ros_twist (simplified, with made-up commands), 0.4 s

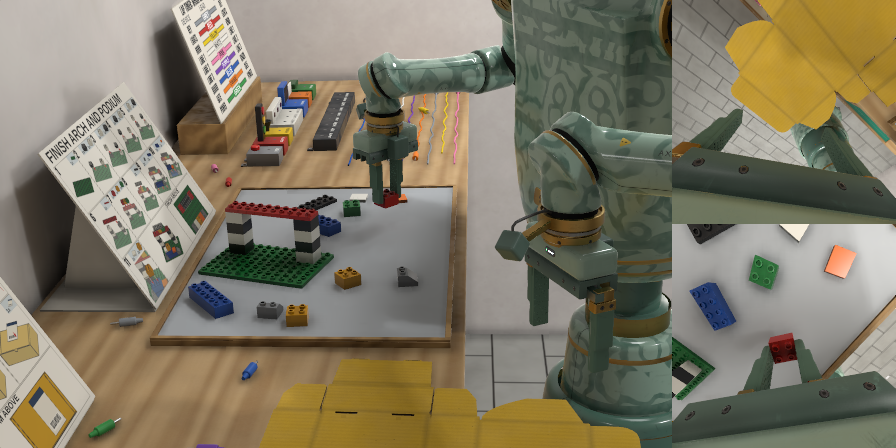R 211 -424 74, 1 -1 -100, -96 -28 -1, 31. L 318 320 169, 0 0 -100, -1 -100 0, 110. Base. Camera 905 1207 736, -32 -87 -37, -93 36 -6

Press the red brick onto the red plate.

right_twist: {linear: {x: 0.231, y: 0.014, z: 0.082}, angular: {x: 0.00, y: -0.01, z: 0.48}}
right_gripper: {position: 0.000}
left_twist: {linear: {x: 0.000, y: 0.000, z: 0.000}, angular: {x: 0.00, y: 0.00, z: 0.00}}
left_gripper: {position: 0.110}
cmd_vel: {linear: {x: 0.000, y: 0.000}, angular: {z: 0.000}}
